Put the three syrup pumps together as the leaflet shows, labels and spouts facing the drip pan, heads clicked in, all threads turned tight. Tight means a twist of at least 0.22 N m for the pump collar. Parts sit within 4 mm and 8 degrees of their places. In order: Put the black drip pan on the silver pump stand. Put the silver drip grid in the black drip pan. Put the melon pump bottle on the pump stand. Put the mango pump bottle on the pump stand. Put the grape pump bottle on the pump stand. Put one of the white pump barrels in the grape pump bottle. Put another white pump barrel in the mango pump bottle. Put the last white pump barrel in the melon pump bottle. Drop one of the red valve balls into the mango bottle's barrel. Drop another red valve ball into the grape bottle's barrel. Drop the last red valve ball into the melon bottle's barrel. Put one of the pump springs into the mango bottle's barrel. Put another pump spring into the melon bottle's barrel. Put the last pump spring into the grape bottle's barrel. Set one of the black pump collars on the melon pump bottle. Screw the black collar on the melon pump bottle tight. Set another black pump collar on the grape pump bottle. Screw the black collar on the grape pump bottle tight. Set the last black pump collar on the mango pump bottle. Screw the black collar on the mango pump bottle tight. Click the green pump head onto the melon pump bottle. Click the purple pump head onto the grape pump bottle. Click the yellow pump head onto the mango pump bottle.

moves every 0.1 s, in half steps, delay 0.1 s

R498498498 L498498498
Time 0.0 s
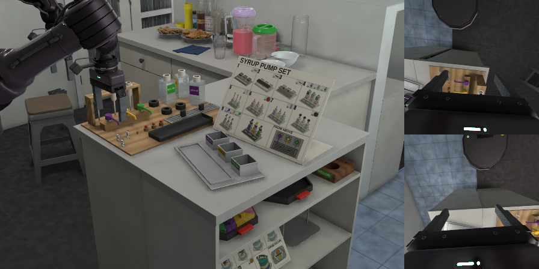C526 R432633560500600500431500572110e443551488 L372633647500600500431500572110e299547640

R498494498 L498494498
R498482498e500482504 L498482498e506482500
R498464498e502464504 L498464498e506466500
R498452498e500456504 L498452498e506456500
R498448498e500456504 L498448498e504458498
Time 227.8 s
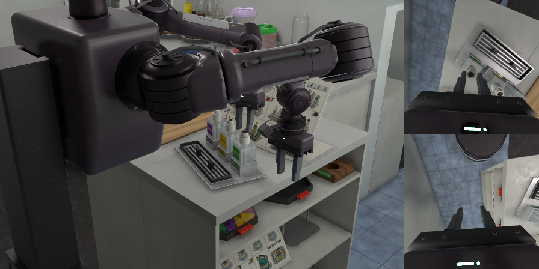C526 R553660519500600500436500577040e559558452 L528657587497600496418500557025e460564575

L462470495502502500500
L438482493502506498500
L416500492502508498500
L396518490502508498500
L392526488502508498500e407502540
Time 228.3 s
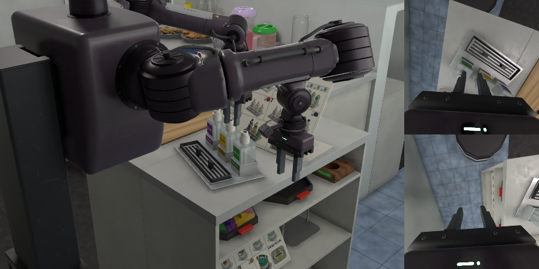C526 R553660518500600500436500577040e559558452 L513653585498600498421500561025e441561587

L402526488502508498500
L426518488502508498500
L450512491
L472508495500502500500
hold
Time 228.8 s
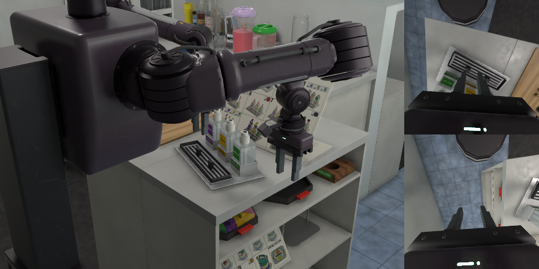C526 R553659519500600500436500577040e559558452 L493659583500600500424500565025e424562592

hold
hold
hold
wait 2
L500498498
hold
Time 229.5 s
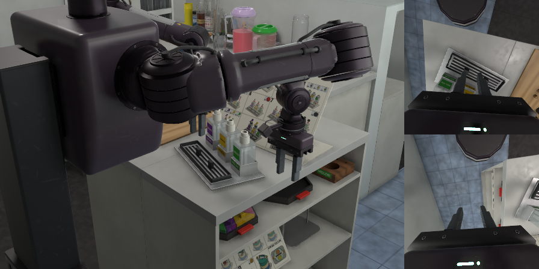C526 R553660519500600500436500577040e559558452 L493659583500600500425500566025e424562592

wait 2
B500502499
B499507496
B497514491
B495522486
B494529482
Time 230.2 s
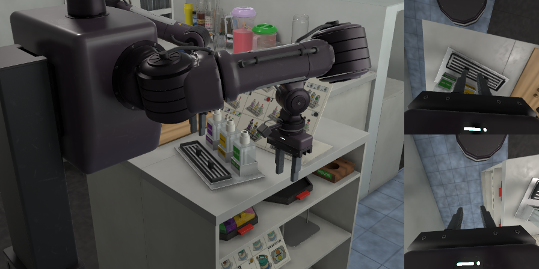C526 R551660518500600500437500578040e554558452 L492659584500600500426500567025e423562596

B493536478
B492542474
B491548470
B491553467
B490557465
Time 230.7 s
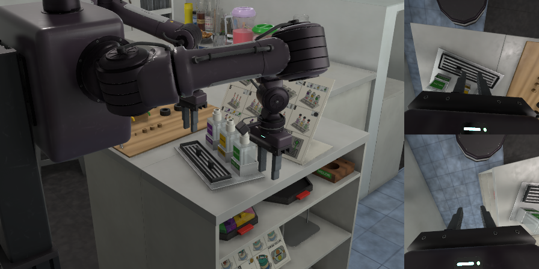C526 R537660521500600500445500584040e533558455 L485659593500600500433500574025e417562611

B490559463
B489562461
B489564460
B489564460
B489563461
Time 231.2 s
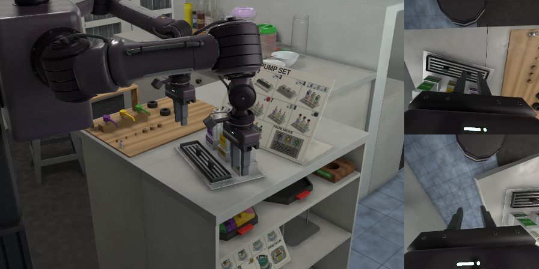C526 R518659528500600500458500591040e504558463 L477659606500600500444500583025e413562635

B489562461
B490560463
B490557465
B490553467
B491548469
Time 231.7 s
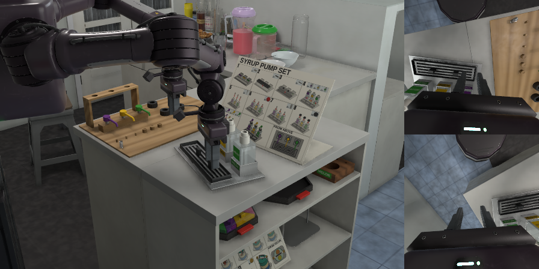C526 R501659538500600500471500596040e478558474 L471659621500600500456500590025e412562657

B492543473
B493537477
B494530481
B496523486
B497516490
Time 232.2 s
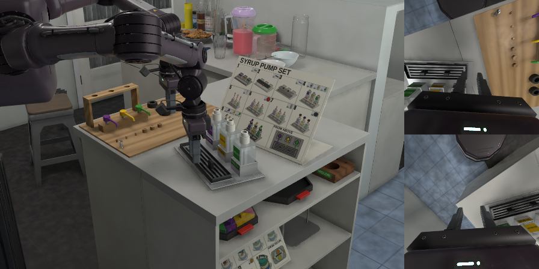C526 R490659545500600500480500598040e463558483 L468659630500600500465500594025e413562670

B498509495
hold
hold
hold
hold
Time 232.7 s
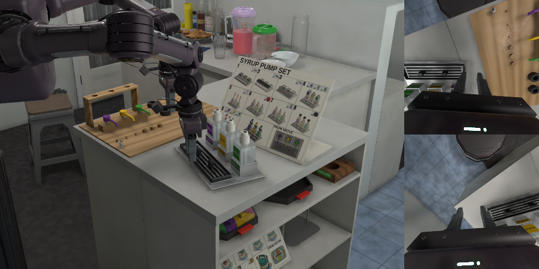C526 R489660545500600500481500598040e462558484 L468659631500600500466500594025e412562672

hold
hold
L486502500500500500505
L472506497500502500500
L448514495500504500500
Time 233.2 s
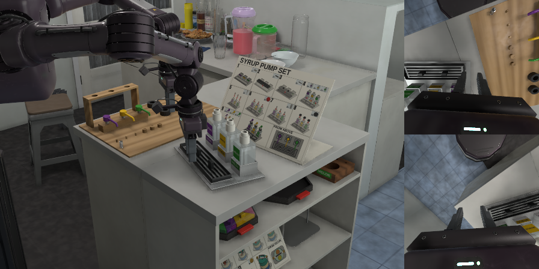C526 R489660546500600500481500598040e462558484 L466660631500600500466500594025e411563673

L428522495500506500500
L410528496500506500500
L398530494500508500500e451512531
L394532494500508500500e451514527
L396532494500508500500e453514525
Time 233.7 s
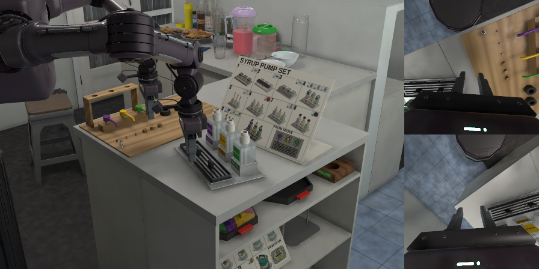C526 R489659546500600500481500598040e462558484 L444667630500600500472500596030e399567681

L406528492500506500500
L420522494500506500500
L444516497
L466510497500502502500
L482504498
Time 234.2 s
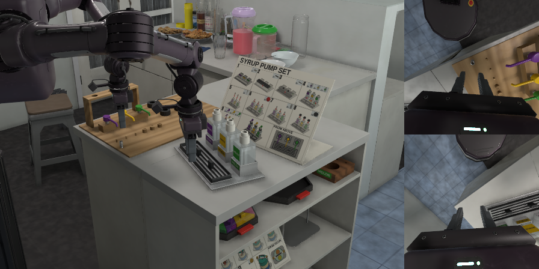C526 R489659546500600500481500598040e462558484 L423673630500600500477500597030e389570685

L492502498
hold
hold
hold
L498508498
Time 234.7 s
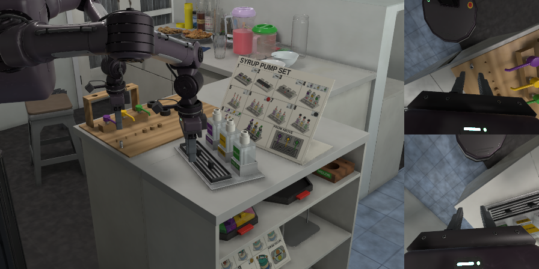C526 R489660546500600500481500598040e462558484 L422674629500600500477500597030e389570686

L498522498500502500500
L496542500
L496556500e508536494
L496554500
L498546500
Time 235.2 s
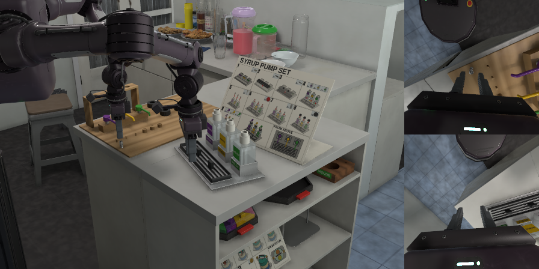C526 R489660546500600500481500598040e462558484 L422686630499600500478500598030e391577684

L498528498
L498512498500500498500
L498504498
hold
L500500500
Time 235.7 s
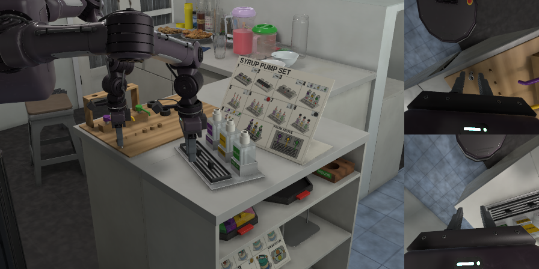C526 R489659546500600500481500598040e462558484 L421690629500600500478500598030e391579684

hold
hold
L498498498
L498498498500500500470
hold
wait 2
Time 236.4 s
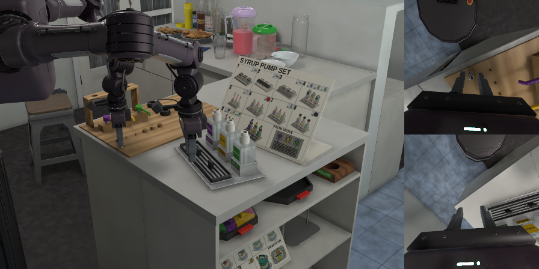C526 R489660546500600500481500598040e462558484 L422690629500600500478500598020e391579684

hold
hold
hold
L498490498
L498480498
L502464500
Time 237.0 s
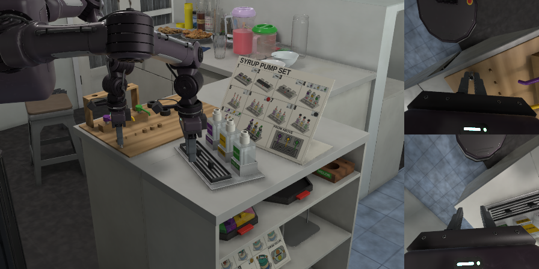C526 R489660546500600500481500598040e462558484 L422689629500600500478500598012e391578684

L506452500
L522446500
L544446499
L568450499e544474483
L588456502500502500500e554472477
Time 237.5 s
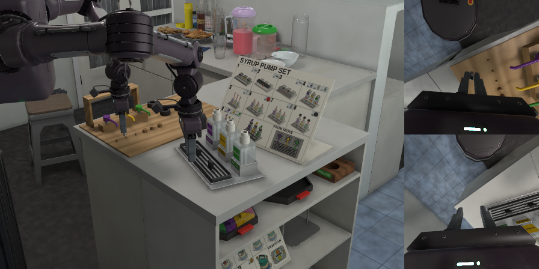C526 R489659546500600500481500598040e462558484 L429676630500600500478500598012e393572684

L602460502500504500500
L604464502
L604464502
L604462502502502498500
L604460500e563478453
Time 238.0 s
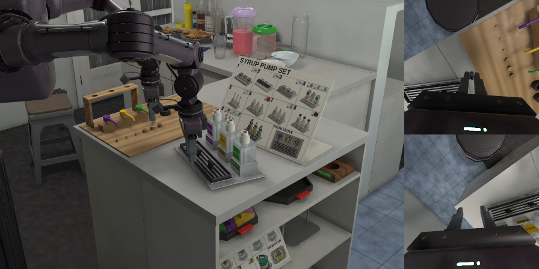C526 R489660546500600500481500598040e462558484 L457665630500600499480500598012e409568675

L604462502500502500500
L604462502500502500500e563474439
L604462502e563472431
L604462502502502498500e562478423
L602464504e562490411
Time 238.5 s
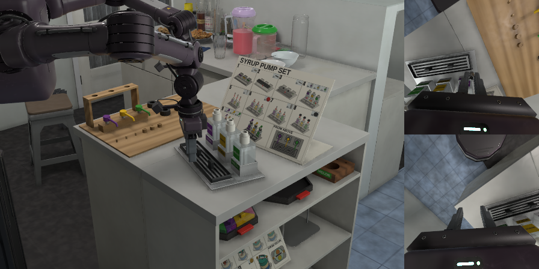C526 R489659546500600500481500598040e462558484 L487655631499600500482500598012e425560658

L592466504500502498500e558500403
L578470502500502498500
L554478501
L530486503
L510492502
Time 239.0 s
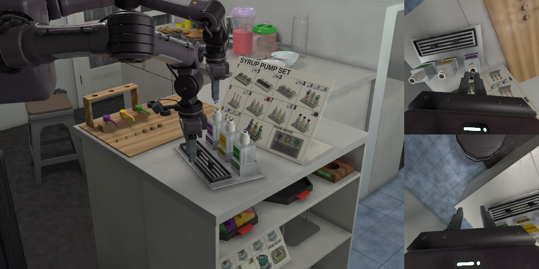C526 R489660545500600500481500598040e462558484 L508648631500600500484500599012e436561638

hold
hold
hold
hold
L494500502
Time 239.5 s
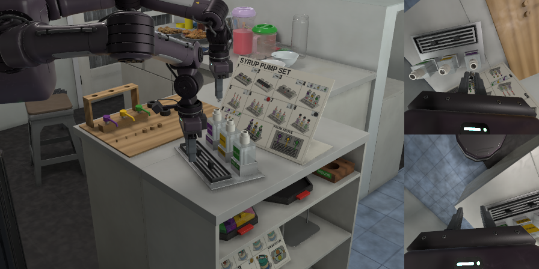C526 R489660545500600500481500598040e462558484 L509648632500600500483500599012e436561637

L492500502
hold
hold
hold
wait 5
L490504502500500502500
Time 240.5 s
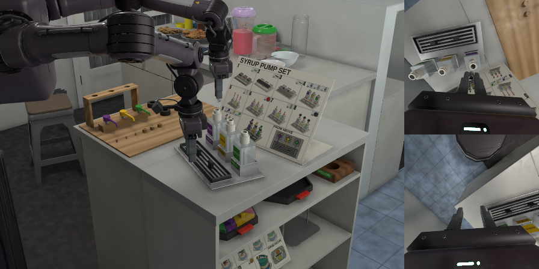C526 R489660545500600500481500598040e462558484 L509648632500600500483500599012e436561638

L488512502
L486518502500500502500
L486520504500500504500
L488520504
L492518500
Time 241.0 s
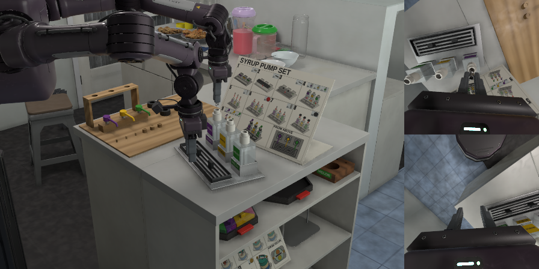C526 R489660545500600500481500598040e462558484 L507653632497600500484500599012e436564637

L494516500
L492514500
L492510500
L494506500
L494502500
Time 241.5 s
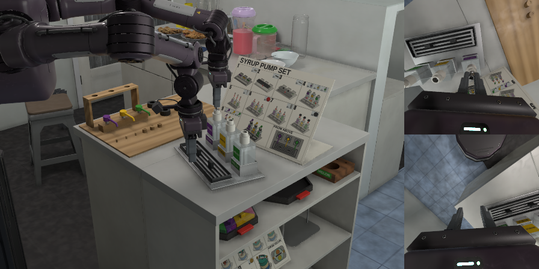C526 R489660545500600500481500598040e462558484 L507656632497600500483500599012e437566636

hold
hold
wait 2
L494502500
L494506500
L492510500
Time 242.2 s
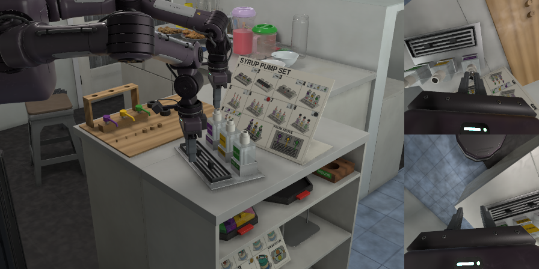C526 R489660545500600500481500598040e462558484 L507657632497600500484500599012e437567636

L494510502
L494508502
L492504500
hold
hold
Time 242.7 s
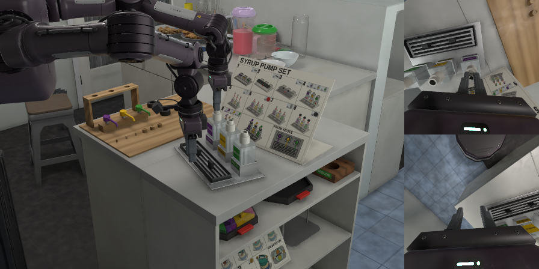C526 R489660545500600500481500598040e462558484 L507659633497600500484500599012e437568636

L494498500
hold
hold
L492498500500500500513
hold
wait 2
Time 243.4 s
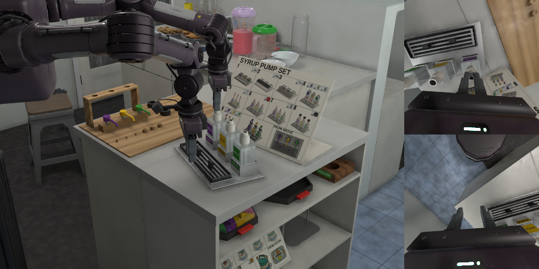C526 R489660545500600500481500598040e462558484 L507659632497600500484500599012e437568636

hold
hold
L494498500
L494490500
L492480502
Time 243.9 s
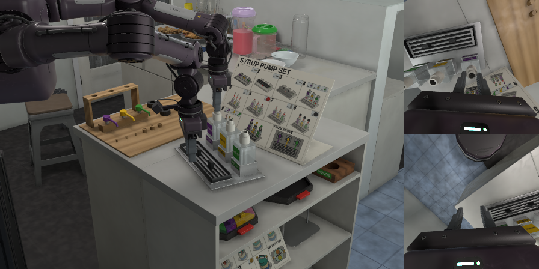C526 R489660545500600500481500598040e462558484 L507659633497600500483500599025e437568636

L488470508500502500500
L478468520
L463474539498506500500
L451490561498510500500
L438508581500512500500e458488577
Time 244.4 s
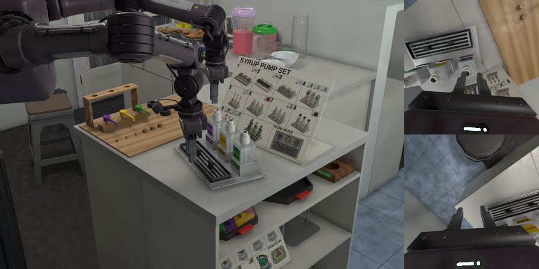C526 R489660545500600500481500598040e462558484 L503652639497600500487500599025e431562649

L430522591500512500500e448492581
L426526595500512498500e444502575
L426528595500514500500e445504565
L428526595500514500500e447506555
L428526595500514500500e445504549
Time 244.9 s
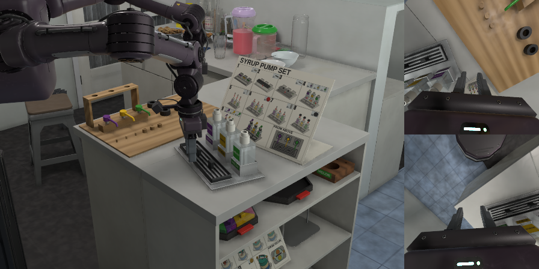C526 R489659546500600500481500598040e462558484 L484659664498600500499500600025e414561670

L428528595500514500500
L428528593500514500500e445522541
L428526593500512498500
L426528595500512498500
L428526595500514500500e457524525
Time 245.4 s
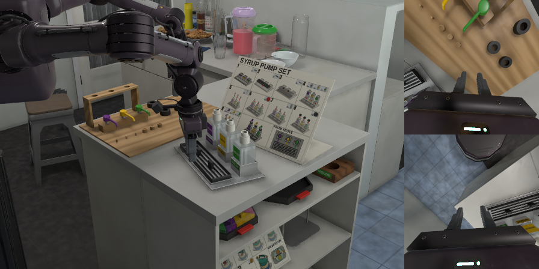C526 R489659546500600500481500598040e462558484 L465667691499600500512500599025e397564682

L430526593500514500500
L430526593502514500500
L430526591502514498500
L436524583500512498500
L445518571500510500500
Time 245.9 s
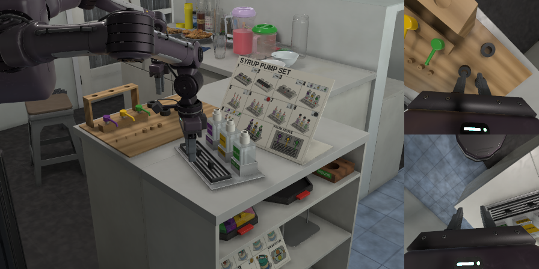C526 R489660546500600500481500598040e462558484 L446675717500600500525500597025e388570686

L463510547
L477506528502504500500e504520498
L488502510
L492498502
L498496498
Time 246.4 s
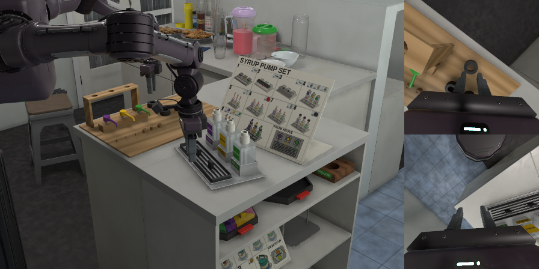C526 R489660546500600500481500598040e462558484 L439678727500600500530500595025e386572686

hold
hold
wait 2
L500496494
hold
hold
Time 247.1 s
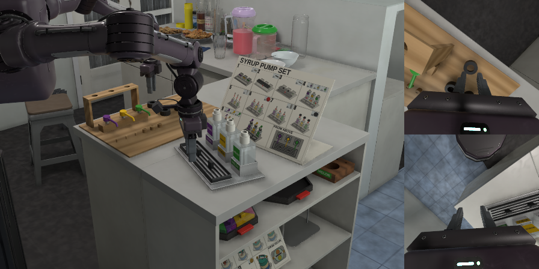C526 R489659546500600500481500598040e462558484 L440678727500600500530500595025e387572686

L498496496500500500540
L498496496500500500540
L498498496500500500540
L498498498500500500540
L498496498500500498540
L498496496500500498529
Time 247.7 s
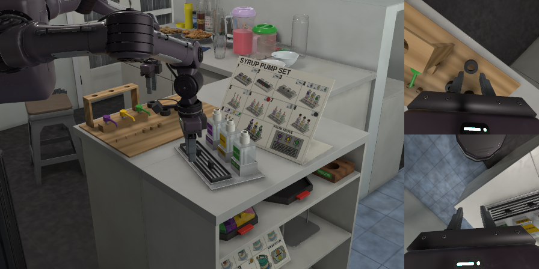C526 R489660546500600500481500598040e462558484 L440678727500600500530500595052e387572686

L498498498500500500500
L498498498
hold
hold
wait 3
L498502496
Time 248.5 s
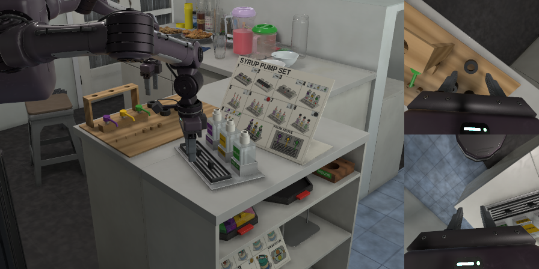C526 R489659546500600500481500598040e462558484 L440678727500600500530500595067e387572686

L496514494
L496532494
L496550494
L496554494
L498548496
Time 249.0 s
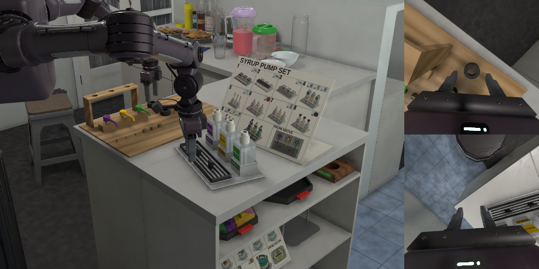C526 R489659546500600500481500598040e462558484 L439688726500600499530501595067e390578684

L498534496
L498516496
L498504498
L498500498
hold
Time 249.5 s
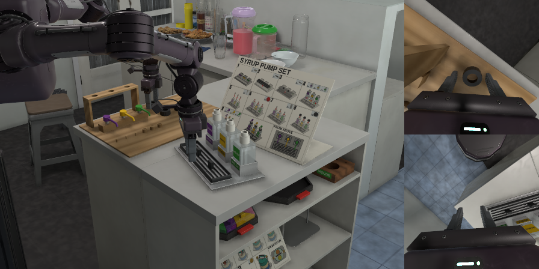C526 R489659546500600500481500598040e462558484 L439694726500600500530501595067e392582683

L498498498
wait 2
L496496496500500500460
L496496496500500500460
L498496498500500500460
hold
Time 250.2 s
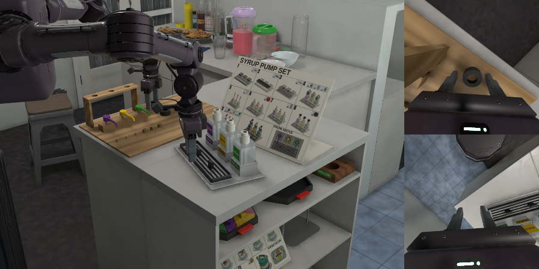C526 R489659546500600500481500598040e462558484 L439694726500600499530501595067e392582683

L498498496
L498498496502500500460
L498498496502500500460
L498498496500500500490
L498498496500500500490
L496492498500500500490
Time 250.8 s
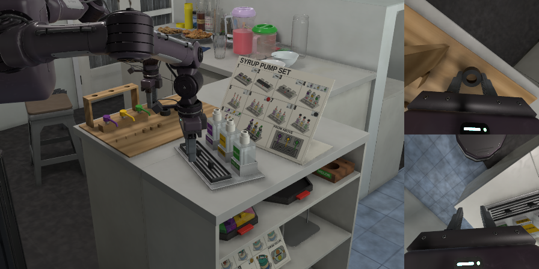C526 R489659546500600500481500598040e462558484 L439694726500600500530500595042e392582683

L496484498
L498468496
L500452490
L504442476500498500500
L511442456500496500500
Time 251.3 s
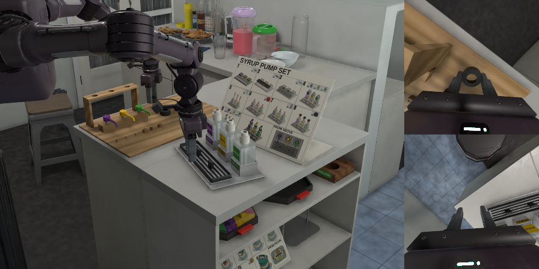C526 R489659546500600500481500598040e462558484 L440684724500600500529500596042e387576686

L519446432500492500500
L528454413500490500500
L532460399500490500500
L534462393498488500500e506486498
L534462393498488500500e522484498
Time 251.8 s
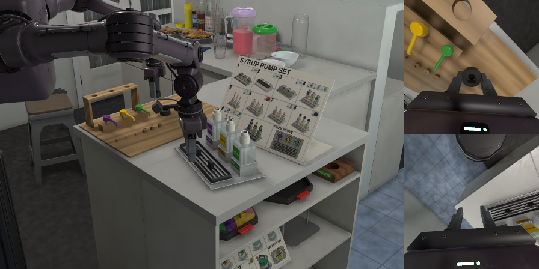C526 R489659546500600500481500598040e462558484 L448672701500600500520500598042e382570688

L534462393500488500500
L534462391500488500500
L534462393498488500500
L532466399498490500500
L528470411500492500500
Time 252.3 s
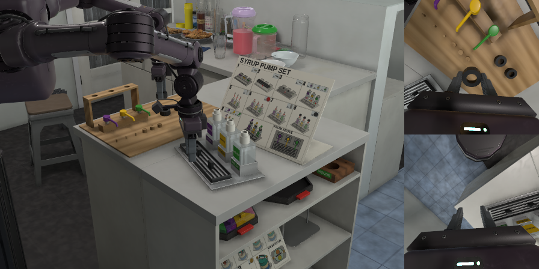C526 R489660546500600500481500598040e462558484 L457663672500600500509500600042e389568686

L521476432500494500500
Re502502506 L513484454500494500500e532486487
L504490476e522482490
L500494490e514492492
hold
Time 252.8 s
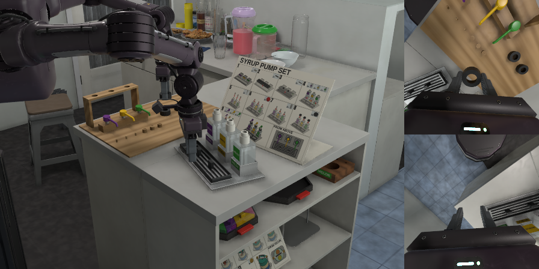C526 R489660546500600500481500598040e462558484 L461659661500600500505500600042e395565683

hold
hold
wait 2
L498500500
hold
hold
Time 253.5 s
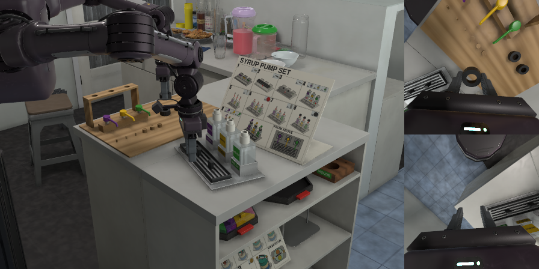C526 R489659546500600500481500598040e462558484 L461659662500600500505500600042e395565683

hold
B501497495
B504490481
B507481463
B510473448
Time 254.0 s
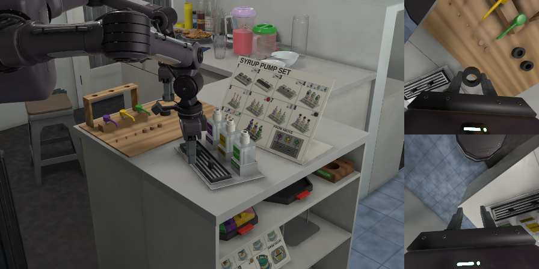C526 R490659536501600499487501599040e460558475 L469659653501600499511501599042e404565678

B512467439
B512466437
B511470443
B508476455
B505485471
